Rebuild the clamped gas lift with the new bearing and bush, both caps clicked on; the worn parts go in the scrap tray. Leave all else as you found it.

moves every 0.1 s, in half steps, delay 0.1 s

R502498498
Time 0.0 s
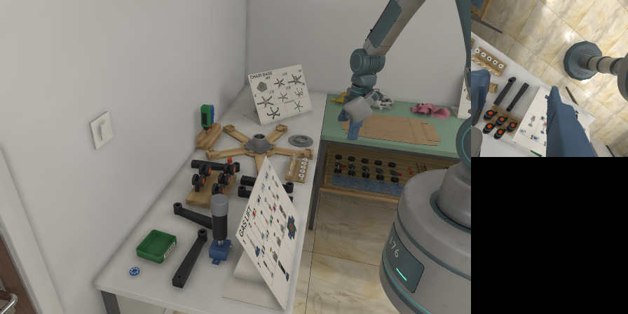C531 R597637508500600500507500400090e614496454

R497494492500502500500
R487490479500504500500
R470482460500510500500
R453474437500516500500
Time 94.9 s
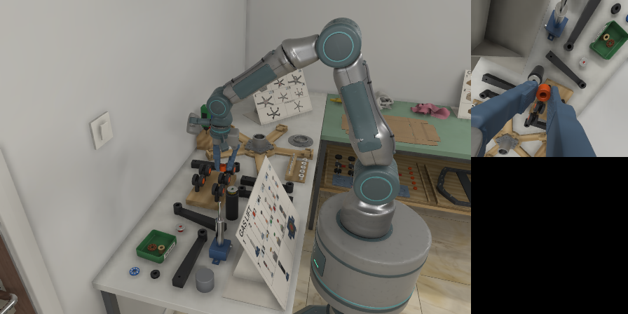C531 R487666502497599510401496510022e566551475

R497482383498506500500
R498488385498506500500
R498498395498506500500
R497506409498504500500
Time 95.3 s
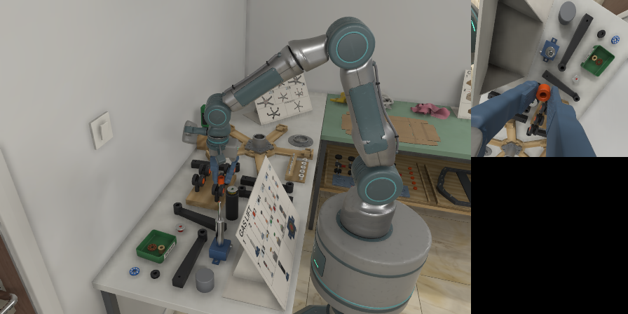C531 R487663479498599510401496514022e569549467

R497518433
R497526456498502498500
R500526480
R501518494
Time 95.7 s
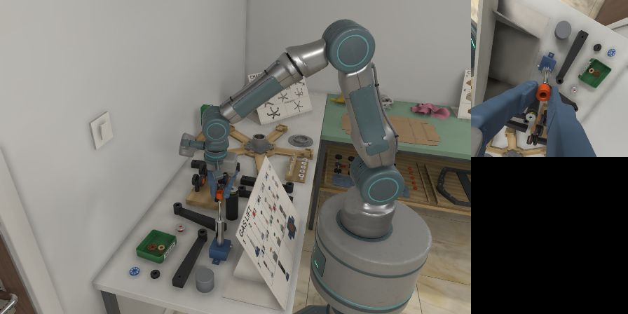C531 R486667467498600510401497516022e567550462

R502508500
R502502500
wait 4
R502498502
R503500504
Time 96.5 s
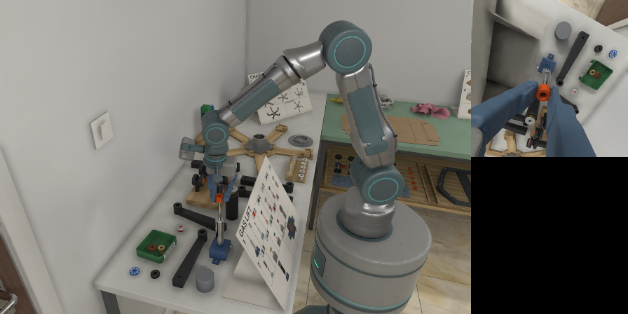C531 R486669467498600509401497516022e565551462

hold
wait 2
R502498500
R502504500
R502508500
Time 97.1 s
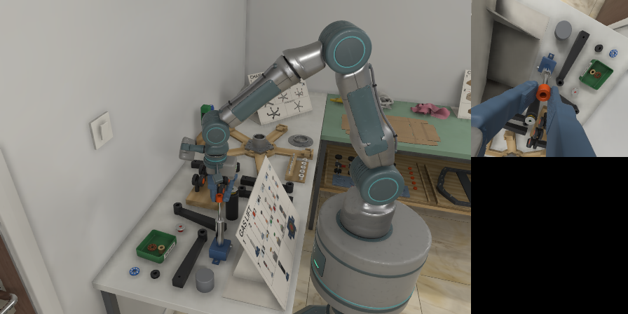C531 R486670467498600509401497516022e565551462

R502510500
R502506500500500502500
hold
hold
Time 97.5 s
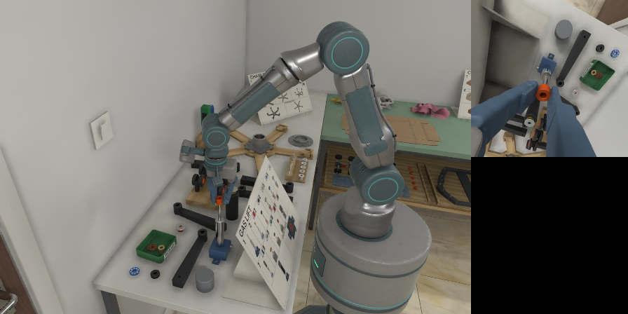C531 R486672467498600509401496516022e564551462

R502496500
hold
R502504500
R502518500
R502536500
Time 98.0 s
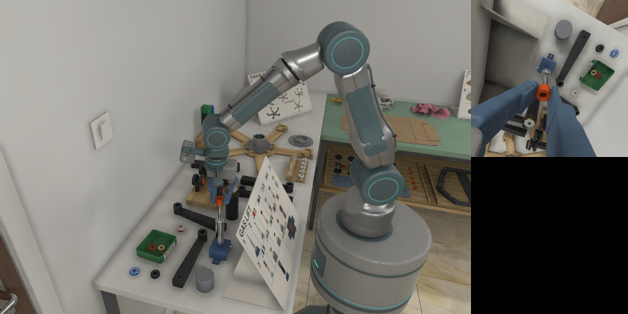C531 R486673467498600509401496516022e564551462

R502554500
R504560499
R504554499
R504538499
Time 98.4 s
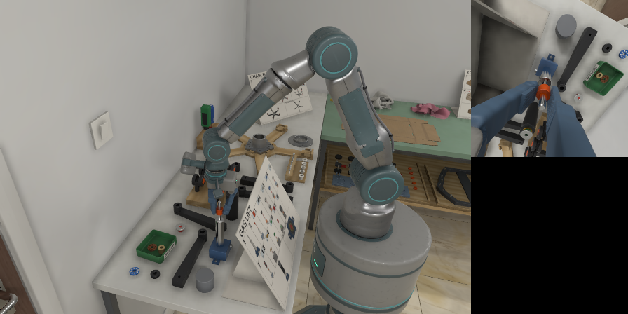C531 R486684467498600509401497516022e558554462

R504524499
R502512500
R502504500
R502500500500500500510
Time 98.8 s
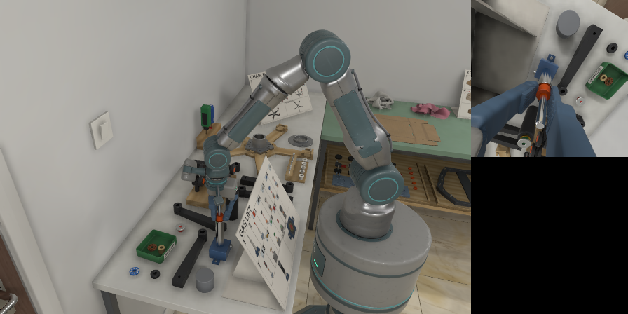C531 R486689467498600509401496516021e554556462

R502498500500500500509
hold
hold
hold
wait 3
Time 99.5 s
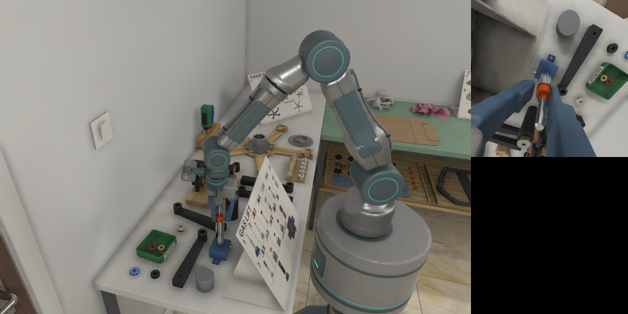C531 R486689467498600509401496516031e554556462

hold
hold
R502484500
R500468500
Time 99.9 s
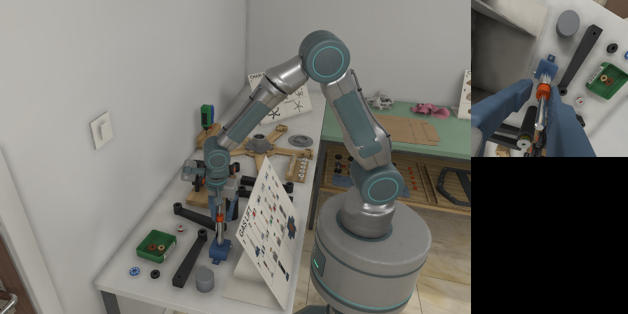C531 R486689467498600509401496516031e554556462

R500440500
R500418500
R498402500
R493402497
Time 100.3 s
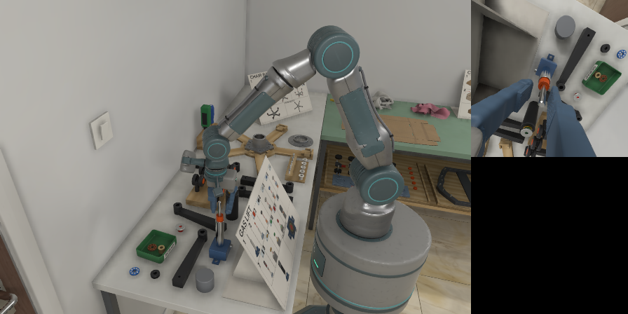C531 R486678467498600509401496516031e561553462

R475426489498500500500
R452456478498500500507
R429496467498500502500
R415526459498500502500
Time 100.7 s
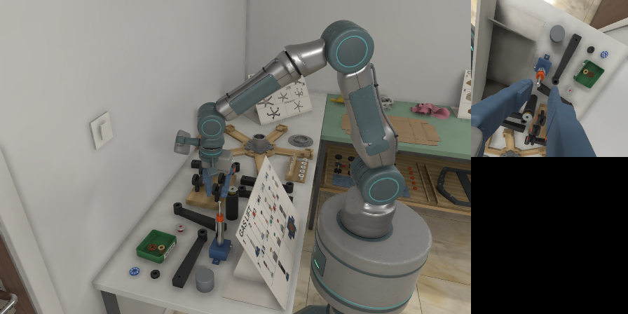C531 R481663465497600508401496516031e565551462

R415550458497500505500
R417560459
R423566460497500507500
R425570462496500507500
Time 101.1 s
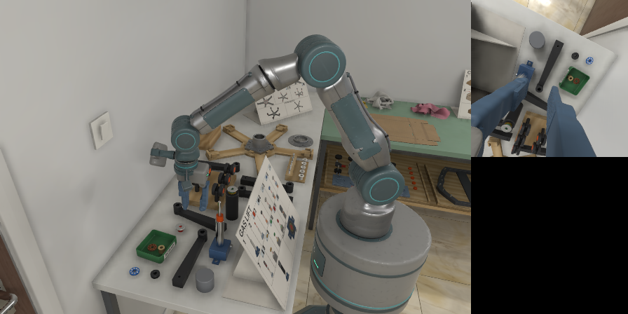C531 R463671456496600507401494516038e549560458

R430574466
R432578468495498505500
R436584469496498507500
R441588470496500507500
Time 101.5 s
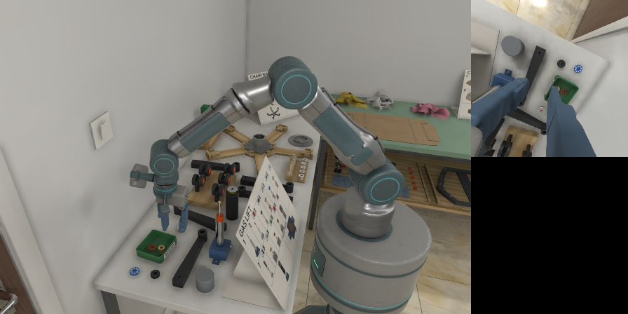C531 R448686449493600505402492516038e534572455

R445590473498500507500
R452592478498500507500
R464586483
R478574490497500505500
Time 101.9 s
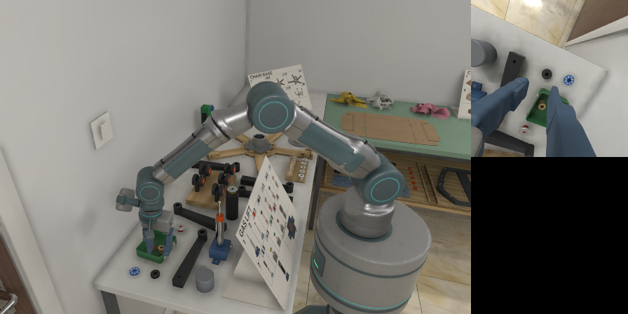C531 R437705443490599503402490516038e521587452

R490552495
R498532499
hold
R502502501
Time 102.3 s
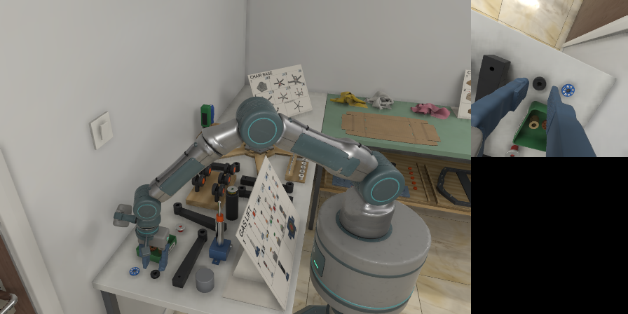C531 R433717441488599502402488516038e516595451

hold
hold
R501498502
hold
hold
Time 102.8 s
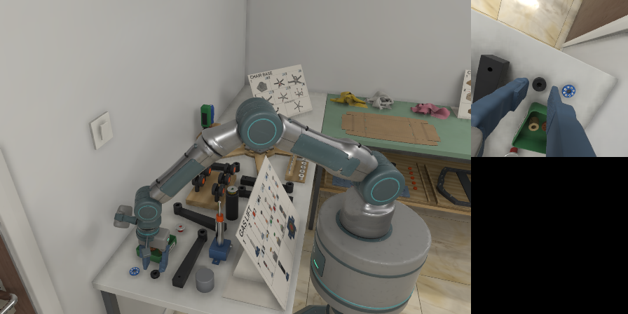C531 R433718442488599502402488516038e516596451

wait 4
R502510499
R502522499
R504534501
R504536501
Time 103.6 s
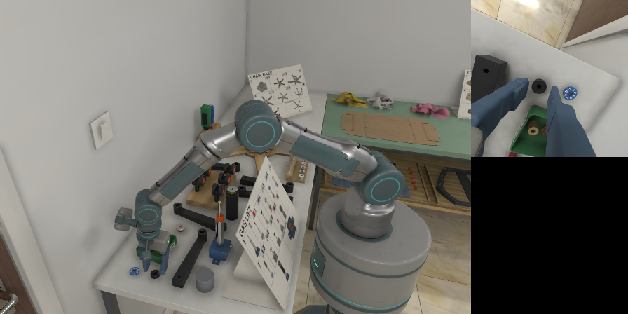C531 R433721441488599502402488516038e515597451

R504528501
R504516501
R504506501
hold
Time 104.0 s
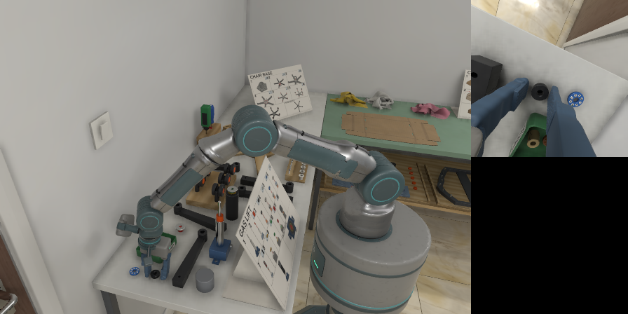C531 R434726441488599502402488516038e514601450

hold
R503498501500500500487
hold
hold
hold
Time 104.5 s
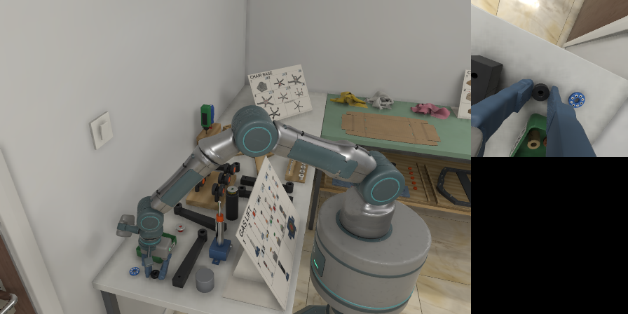C531 R434727441488599502402488516029e514601450

R500496500498500501493
hold
hold
R502498501
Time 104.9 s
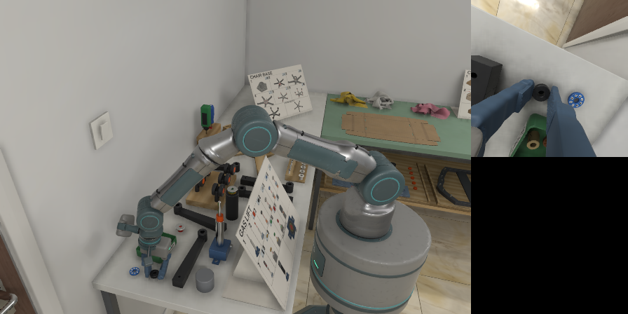C531 R434727441488599501402488516028e514601451

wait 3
R502482501
R502464501
R509434503
R517414507
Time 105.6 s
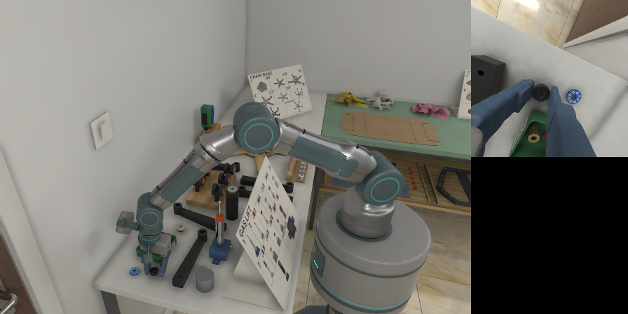C531 R434722442488599501402488516028e515599451

R527398513
R537398518
R546400521
R552404526
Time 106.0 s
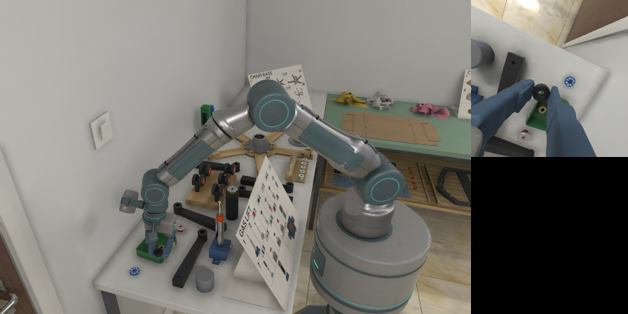C531 R440702444487599501402487516028e523584453

R560408529
R567412531
R571416532
R574420535
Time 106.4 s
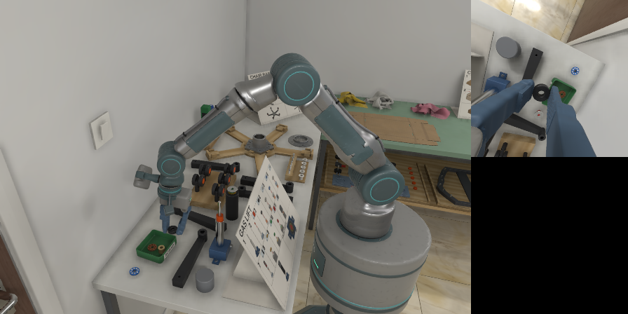C531 R452684450487599501402487516028e537569456

R577426537501500497500
R580432540
R584438541
R586448540
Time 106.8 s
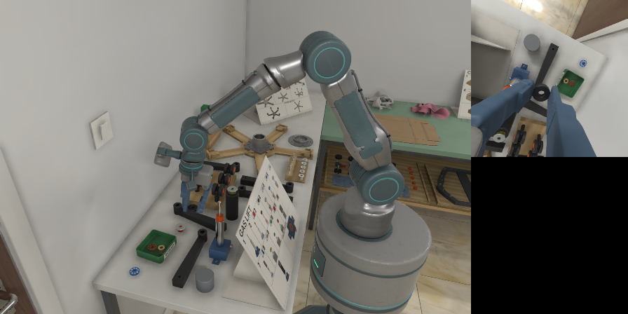C531 R467670458487599502402487516028e554556460

R581466537
R571486532
R551510524
R529528514
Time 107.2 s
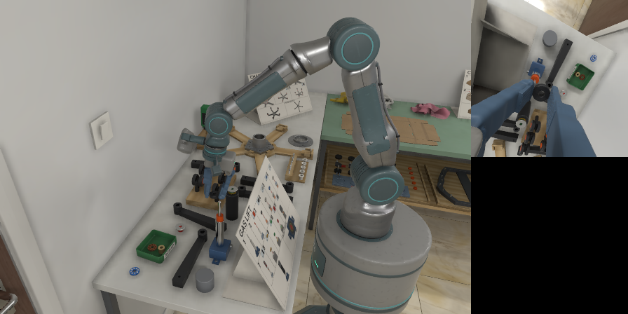C531 R483664465487599502402487516028e570549463

R513528507
R505520503
hold
hold
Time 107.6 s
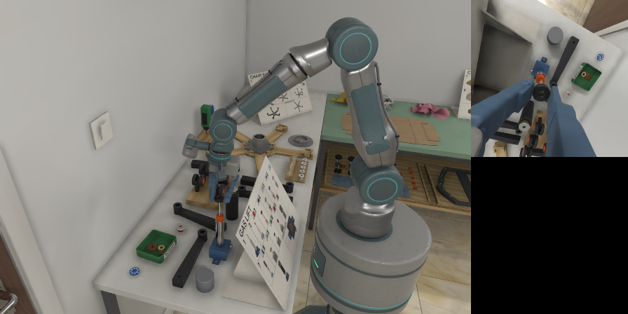C531 R485670466488599502402488516028e569549464

hold
R502498499
hold
R502502499
R502506499
R502510499
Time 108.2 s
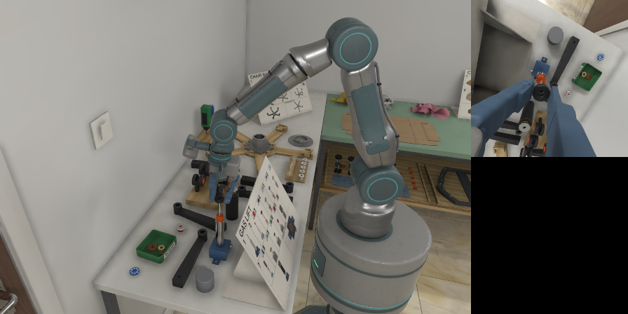C531 R485670466488599502402488516028e569549464

R502508499
R502504499
hold
R502498499
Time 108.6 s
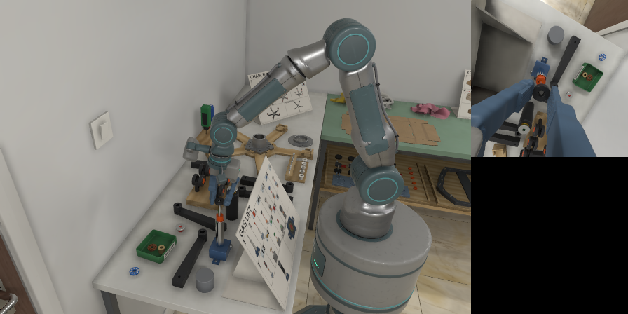C531 R485672466488599502402488516028e568550464

hold
R502500499
R502506499
R502518499
R502532499
R502542499
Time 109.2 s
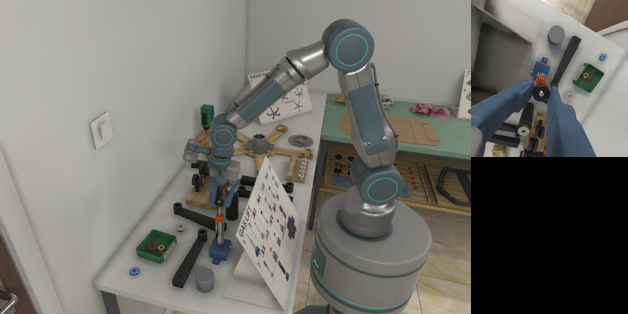C531 R485674466488599502402488516028e567550464

R502540499
R502532501
R502520501
R502512499
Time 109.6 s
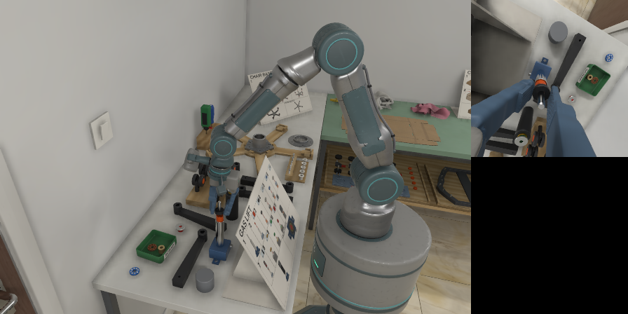C531 R485682466488599502402488516028e561552464

hold
R504500499500500500510
R502498499500500500508
R502498499
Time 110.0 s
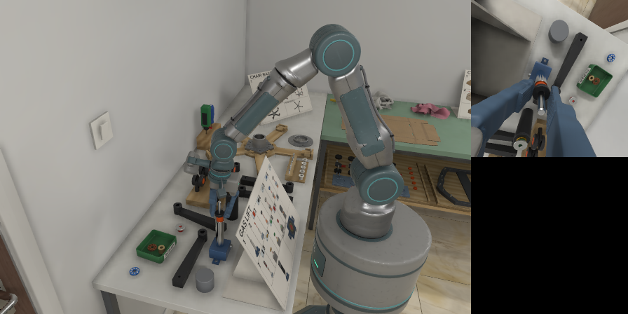C531 R485684466488599502402488516028e560553464

hold
hold
hold
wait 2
R501484502
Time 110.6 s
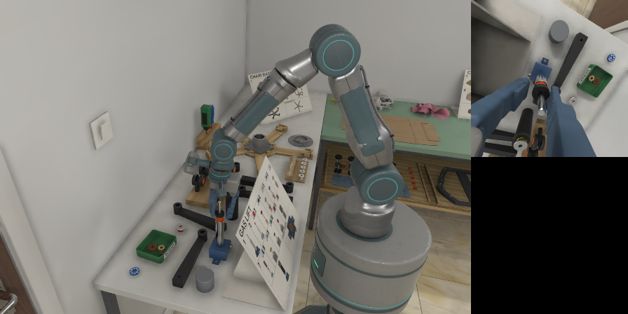C531 R485684466488599502402488516036e560553464

R499468502
R498442501
R501424502
R503420510
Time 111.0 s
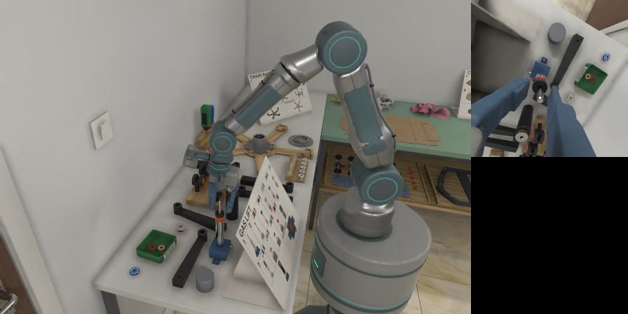C531 R484676466488599502402488516036e564551464

R508432525
R511456557
R516480585500500500511
R519502603
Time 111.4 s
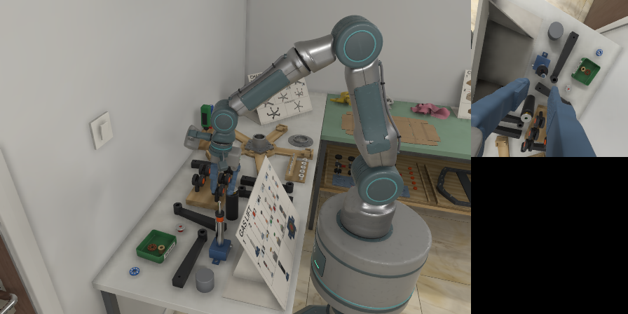C531 R486665474488599502402488516036e572548465

R519516605
R519528605
R518538601
R518550595
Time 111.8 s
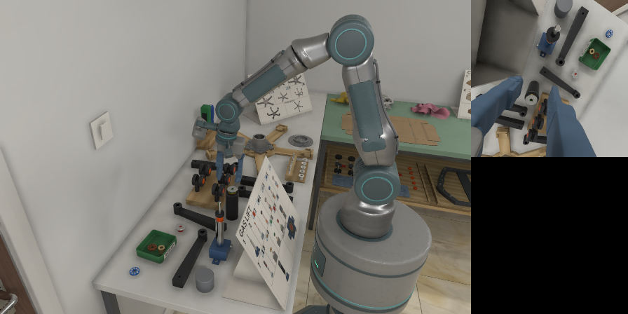C531 R489669496488599501402488516047e572549472

R518558587
R514564567
R510560547
R507548523
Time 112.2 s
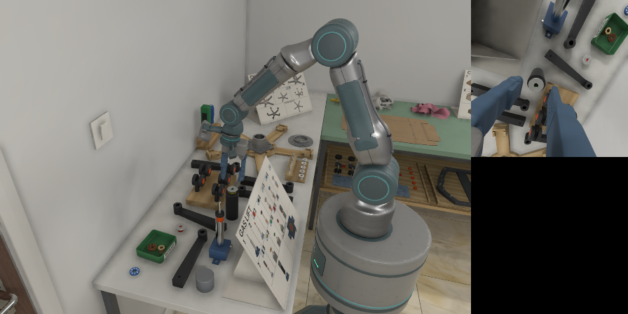C531 R492681512488599501402488516047e565553481

R505530509
R504514499
hold
hold
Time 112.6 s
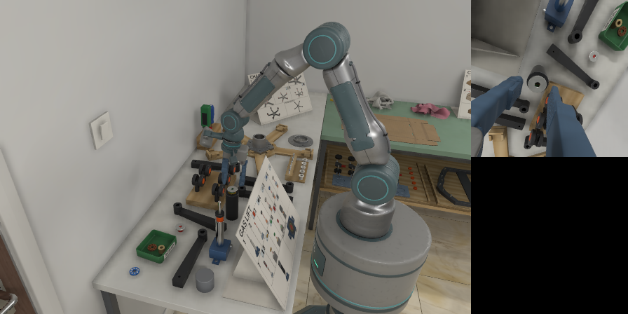C531 R493687514488599502402488516047e561555484

hold
hold
hold
R501496496
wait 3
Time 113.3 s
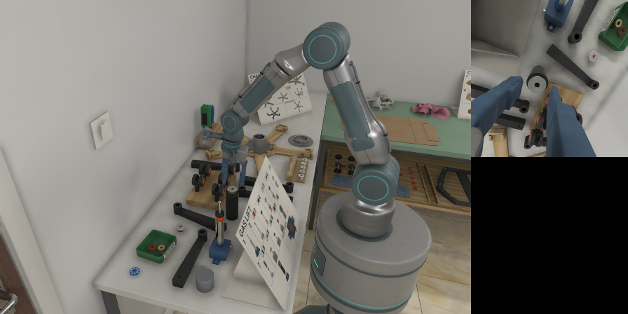C531 R492687514488599502402488516047e561555484

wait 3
R502510499
R502522499
R504532499
R506532498
R508526498
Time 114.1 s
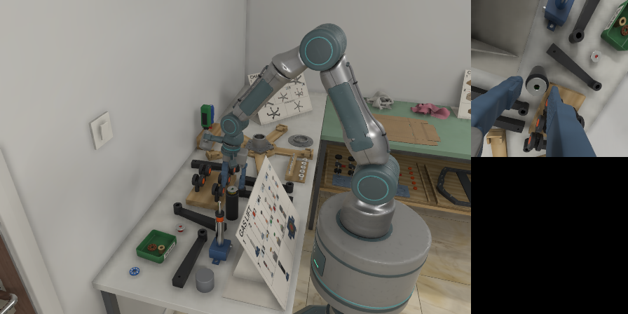C531 R492691514488599502402488516047e558557485

R506514498
R503504497
R501500498
hold
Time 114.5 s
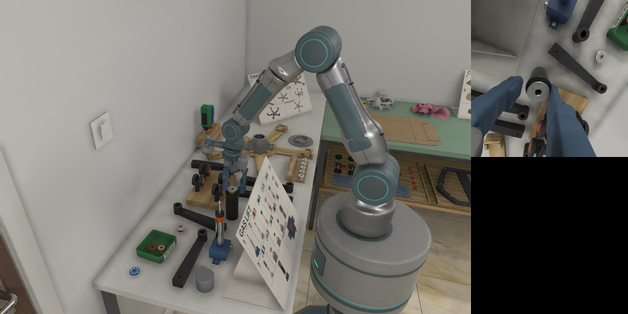C531 R493695514488599502402488516047e556558486

R502498499500500500485
hold
hold
hold
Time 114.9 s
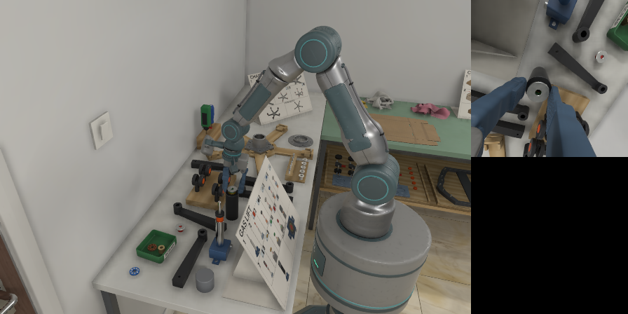C531 R493695514488599502402488516037e556558486

hold
hold
R501496498500500500494
hold
hold
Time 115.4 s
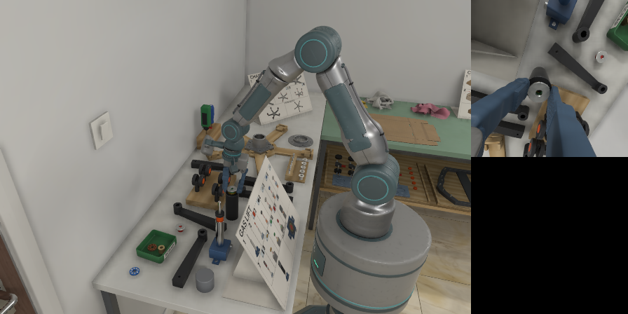C531 R493695514488599502402488516036e556558486

hold
R502482499
R503462495
R500432479
R494414458
